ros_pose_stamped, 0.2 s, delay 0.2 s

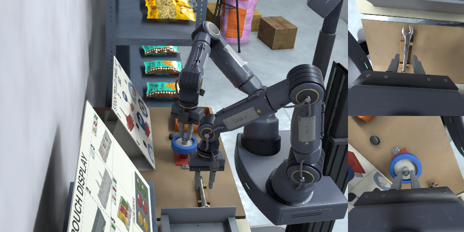R 393 -80 104, 0 0 -100, -79 62 0, 21. L 377 151 62, 0 0 -100, 99 -11 0, 35. Camera 742 1247 1025, -19 -83 -52, -98 19 6
right_pose: {position: {x: 0.3930, y: -0.0804, z: 0.1036}, orientation: {x: -0.438, y: 0.899, z: 0.000, w: 0.000}}
right_gripper: {position: 0.0209}
left_pose: {position: {x: 0.3773, y: 0.1505, z: 0.0617}, orientation: {x: -0.745, y: -0.667, z: -0.001, w: 0.002}}
left_gripper: {position: 0.0347}

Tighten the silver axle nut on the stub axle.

right_pose: {position: {x: 0.3938, y: -0.0802, z: 0.1034}, orientation: {x: -0.464, y: 0.886, z: -0.001, w: -0.001}}
right_gripper: {position: 0.0000}
left_pose: {position: {x: 0.3774, y: 0.1510, z: 0.0610}, orientation: {x: -0.742, y: -0.670, z: 0.000, w: 0.002}}
